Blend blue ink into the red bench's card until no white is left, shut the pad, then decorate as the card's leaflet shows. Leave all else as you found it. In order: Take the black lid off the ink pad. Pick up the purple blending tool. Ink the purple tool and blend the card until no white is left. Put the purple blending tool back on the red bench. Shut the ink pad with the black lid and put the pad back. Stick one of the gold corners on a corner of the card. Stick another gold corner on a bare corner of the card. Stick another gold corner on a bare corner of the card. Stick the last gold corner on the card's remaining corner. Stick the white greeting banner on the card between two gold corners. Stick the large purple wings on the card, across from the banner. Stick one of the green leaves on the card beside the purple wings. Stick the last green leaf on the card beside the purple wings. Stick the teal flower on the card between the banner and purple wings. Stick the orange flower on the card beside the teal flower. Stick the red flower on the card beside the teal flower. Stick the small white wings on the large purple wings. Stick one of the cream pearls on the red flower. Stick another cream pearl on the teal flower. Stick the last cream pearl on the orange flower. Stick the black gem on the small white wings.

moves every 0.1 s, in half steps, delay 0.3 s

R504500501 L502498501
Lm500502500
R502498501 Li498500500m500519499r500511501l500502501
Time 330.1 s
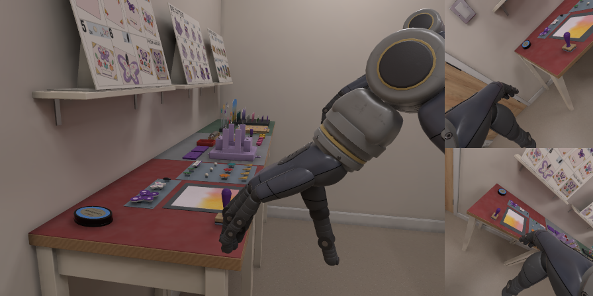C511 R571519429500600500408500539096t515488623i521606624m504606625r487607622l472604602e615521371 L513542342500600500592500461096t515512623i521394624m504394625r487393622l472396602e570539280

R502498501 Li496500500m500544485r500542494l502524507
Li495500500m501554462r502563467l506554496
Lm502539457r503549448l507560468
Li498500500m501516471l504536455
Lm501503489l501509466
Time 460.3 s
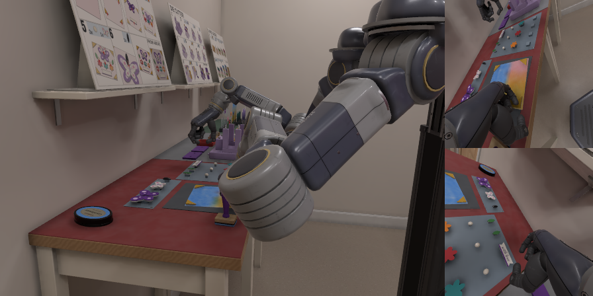C511 R482553544500600499408500461012t517528607i517567608m506543574r490540566l479539559e570536534 L511571440507599488549486414012t518472607i518434607m506457574r490459564l478460558e509526346

Li499499502
R501500498500502500500t500499500i500501500 L503500497
R499504496500510500500 L503486497e491488501
R496510493502520501500 L501468498e484480504
R491522489502538501500 L501434498e476470509
R486532483500554500500 L499406496i500500499l500501500e471460512
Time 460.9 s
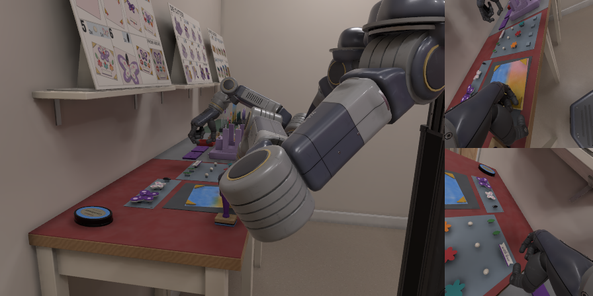C511 R482553544500600499408500462013t517527607i517567608m506543574r490540566l479539559e570536534 L511571440507599488549486414012t518472607i517434607m506457574r490460566l478460559e509526346

R483538480500562500500 L492392485502502501500e475450501
R482538482500560500500 L476396468
R490534486500542500500 L450430439503502503500
R496528493502522501500 L426466413505502504500
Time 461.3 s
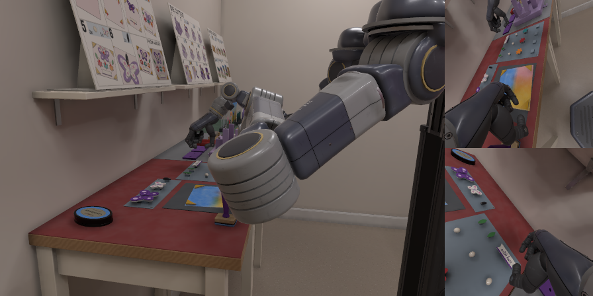C511 R480558542500600500401500488014t517527607i517568608m506543574r490540566l479539559e572541530 L511558440507599488549486414012t518472607i517433608m506457574r490460566l478461559e505519347

R499514496 L418486400508500502500
R501502496500502500500 L418494400507500504500e583514419
L415496401507502504500e574506437
L417496403507502504500
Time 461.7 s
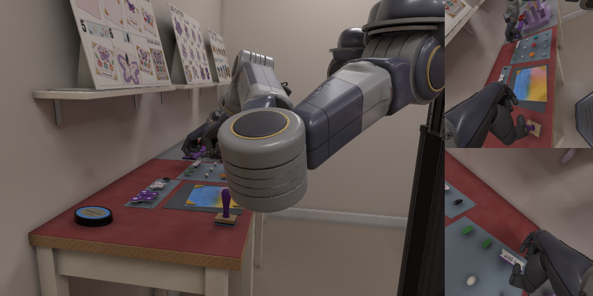C511 R477566539500600500402500520014t517527607i517568608m506543574r490540566l479539559e572547523 L500542428505599491548489413012t518472607i517433608m506457574r490460566l478461559e509513335

L423494410507502504500
L435494419505502504500
L453496442503500503500
L471498464501500502500
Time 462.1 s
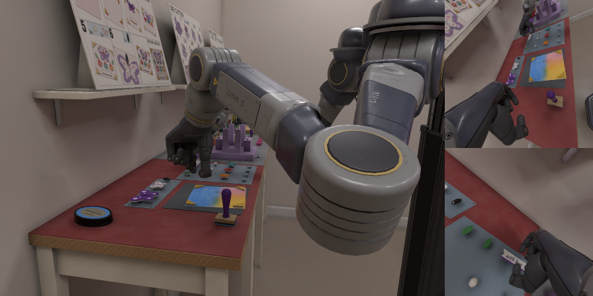C511 R477566539500600500402500521014t517527607i517568608m506543574r490540566l479539559e572547523 L482541406502600497547496412012t518472607i517433608m506457574r490460566l478461559e526516320

L486498483
L497500495
hold
hold
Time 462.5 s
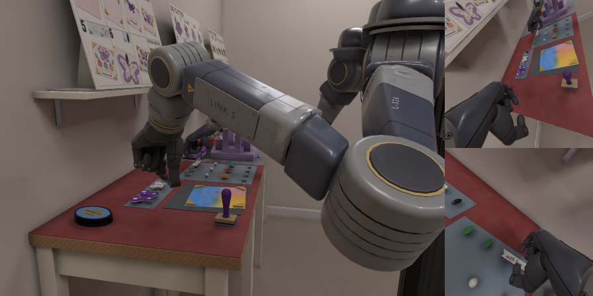C511 R477566539500600500402500521014t517527607i517568608m506543574r490540566l479539559e572547523 L470540393501600501547500412012t518472607i517433608m506457574r490460566l478461559e531518318

L502498501
hold
R502500501
R501500502 L503498503
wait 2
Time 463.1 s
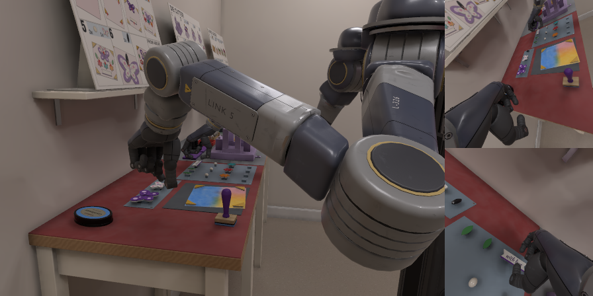C511 R477566539500600500402500521014t517527607i517568608m506543574r490540566l479539559e572547523 L470540393500600500547500411012t518472607i517433608m506457574r490460566l478461559e531517318

hold
R502508499
R502516499502500501500
R504520499
R502518499
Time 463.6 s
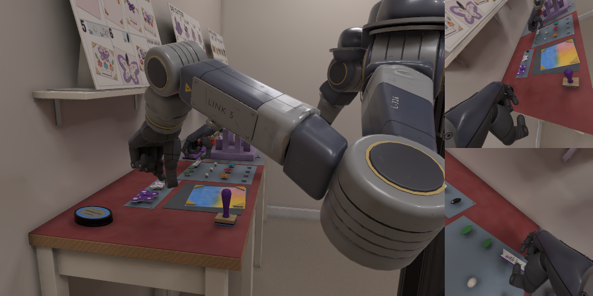C511 R477566539500600500402500521014t517527607i517568608m506543574r490540566l479539559e572547523 L470540393500600500547500411012t518472607i517433608m506457574r490460566l478461559e531517318

R502510499
hold
hold
Rt500504500i500496500
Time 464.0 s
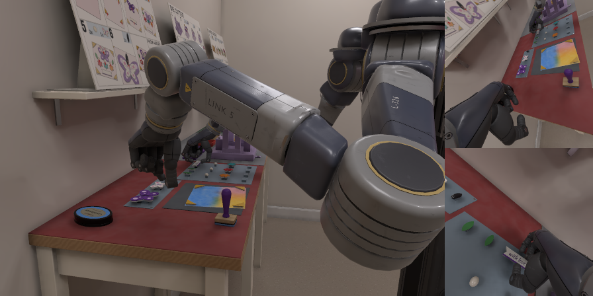C511 R477570539500600500402500521014t517527607i517568608m506543574r490540566l479539559e573549521 L470540393500600500547500411012t518472607i517433608m506457574r490460566l478461559e531517318

Rt500505500i500495500
Ri500495500
Ri500495500
Rt500497500i501495500
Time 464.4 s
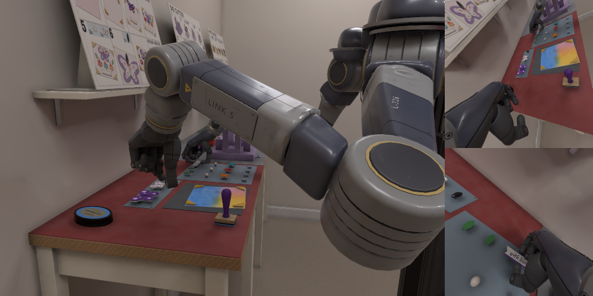C511 R477571539500600500402500521011t517529607i517566608m506543574r490540566l479539559e574549521 L470540393500600500547500411012t518472607i517433608m506457574r490460566l478461559e531517318

Rt500498499i500499499
Rt500501498i500497498m500500499r500500499l500500499
Rt501503498i501497498m500500497r500500497l500500497
Rt501504499i501496498
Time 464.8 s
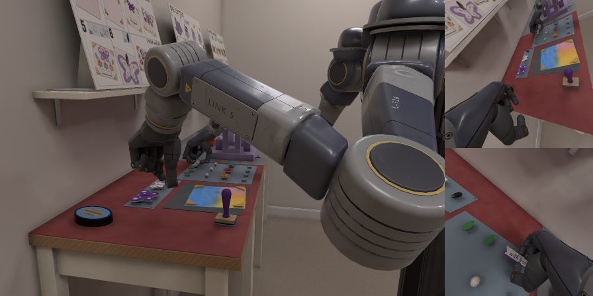C511 R477571539500600500402500521008t517529607i518561609m506543574r490540566l479539559e574549521 L470540393500600500547500411012t518472607i517433608m506457574r490460566l478461559e531517318

Rt501504499i501495498m500500497r500500497l501500497
R502498501m500500497r500500497
R500486500m500500497r500500497l501501498
R504472495t500503498m500500497r500500497l500500498
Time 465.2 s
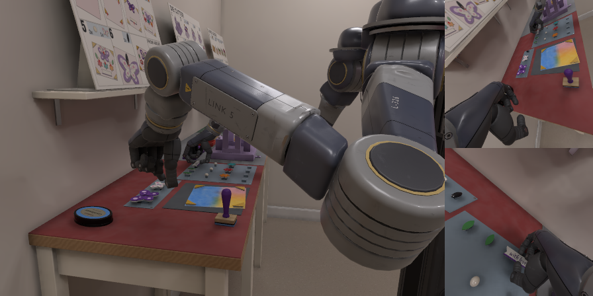C511 R477571539500600500402500521007t518531606i518562608m506543571r490540563l479539557e574549521 L470540393500600500547500411012t518472607i517433608m506457574r490460566l478461559e531517318

R513464471
R526466443500498500500m500500497r500501497l500500498
R536480415500496500500
R544494398500496500500m500500497l500501498e525528460
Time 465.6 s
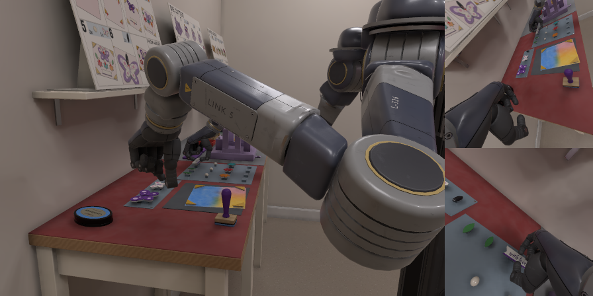C511 R478567538500600500402500521007t518531607i518561608m507544567r490540560l479540554e573548521 L470540393500600500547500411012t518472607i517433608m506457574r490460566l478461559e531517318

R546500391500496500500e527530454
R548502389498496499500m500501498r499501499l500501499e525528447 Le499494498
R548502389498494499500e523526444
R546502391
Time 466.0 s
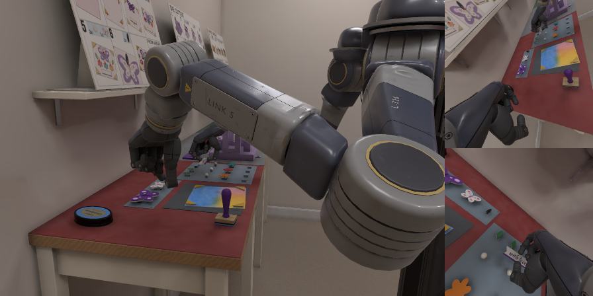C511 R486563519499600501402499519007t518531607i518561608m507544564r490541557l479541552e577553515 L470540393500600500547500411012t518472607i517433608m506457574r490460566l478461559e531517318

R546502391501496498500r500502499l500501500 L502500501
R547502389501496498500
R548502391500496500500
R547502393498494499500
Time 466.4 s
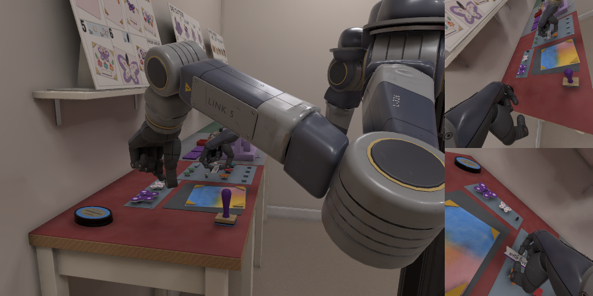C511 R496564494499600500401499516007t518531607i518561608m507545563r490542556l478541551e583559502 L470540393500600500547500412012t518472607i517433608m506457574r490460566l478461559e531517318

R542504404
R535508421500496500500
R523518451
R513524479
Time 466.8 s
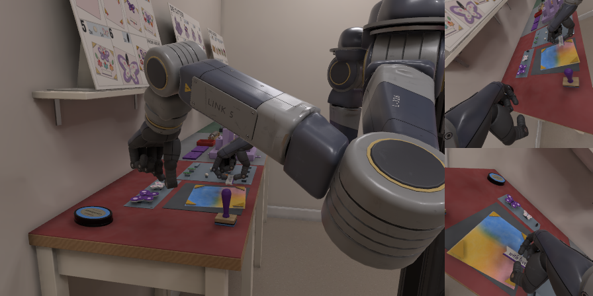C511 R505564471499600500401499512007t518531607i518561608m507545563r490543556l478542551e588562489 L470540393500600500547500411012t518472607i517433608m506457574r490460566l478461559e530517318

R506516495e524496463
Re505498491
R501500502
hold
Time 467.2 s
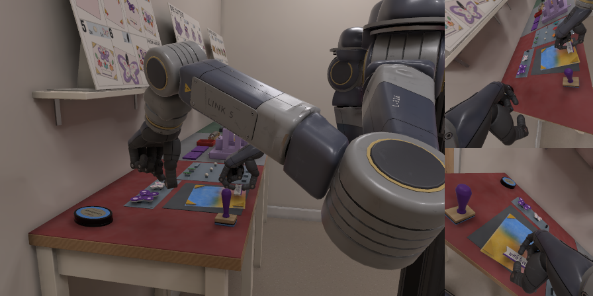C511 R510568461500600500401500511007t518531607i518561608m507545563r490543556l478542551e596562478 L470540393500600500547500411012t518472607i517433608m506457574r490460566l478461559e530517318

R502502501
R502508501
R501514502499500498500e514496473
R501518502e518494470
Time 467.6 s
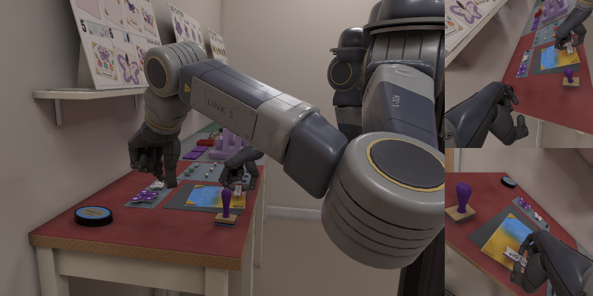C511 R509568461499600500401499511007t518531607i518561608m507545563r490543556l478542551e597562476 L470540393500600500547500411012t518472607i517433608m506457574r490460566l478461559e530517318

R501518502e521494473
R504512501e513496483
hold
hold
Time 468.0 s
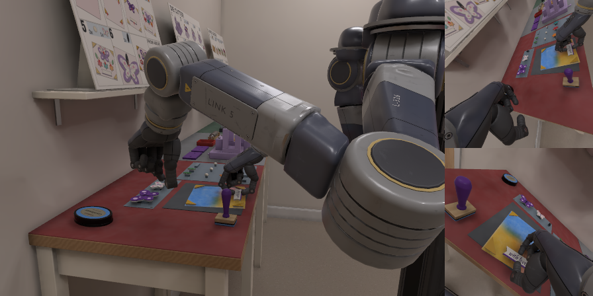C511 R509572461501600500401501511007t518531607i518561608m507545563r490543556l478542551e600561471 L470540393500600500547500411012t518472607i517433608m506457574r490460566l478461559e531517318

hold
R502500501t499502499i500497499
R502498501t500501500i500499500
R502496501t500498500i500502500
R504492501t500496501i500503500
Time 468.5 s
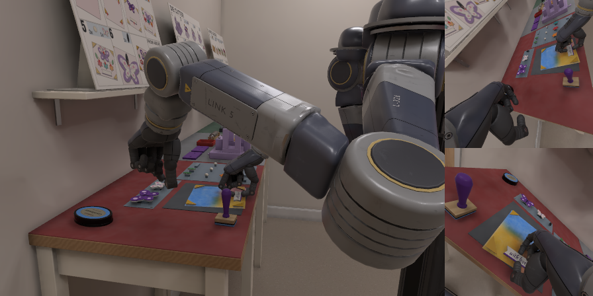C511 R509572461500600500401500511007t518531606i518562608m507545563r490543556l478542551e601560469 L470540393500600500547500411012t518472607i517433608m506457574r490460566l478461559e530517318

R506486502499500498500t500495500i500505500m500500501
R511486499498500493500t500497500m500499505r500499502l500500503
R520492498498500485500m500500506r500498506l501498505
R526500497498500479500i499501500m500500506r500499504l501497506
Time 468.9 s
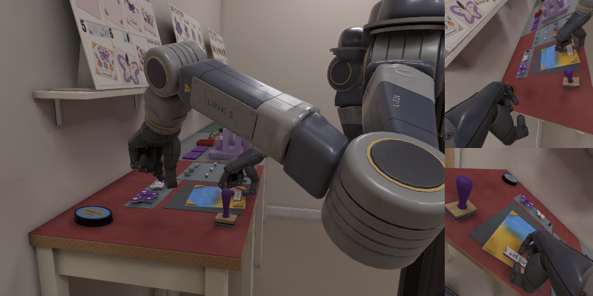C511 R510571461501600500401501511011t518528607i518564608m507545563r490543556l478542551e600561471 L470540393500600500547500411012t518472607i517433608m506457574r490460566l478461559e530517318

R520506502499500483500m500500506r500499506l500499503
R512508502m500499505r500499505l500500502
R509508499r500498503l500500502
R504506499r500500502
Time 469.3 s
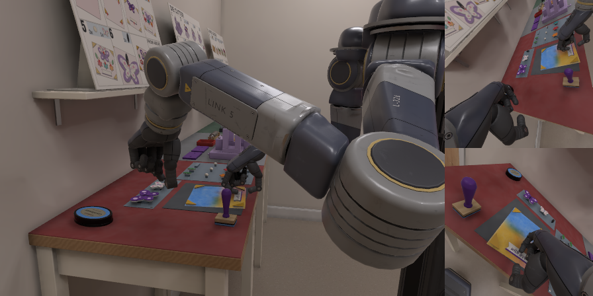C511 R514570461512599499401512511014t518526607i517567608m507544570r490542561l478540557e590562486 L470540393500600500547500412012t518472607i517433608m506457574r490460566l478461559e530517318

Rr500500501
hold
hold
Rl501499501
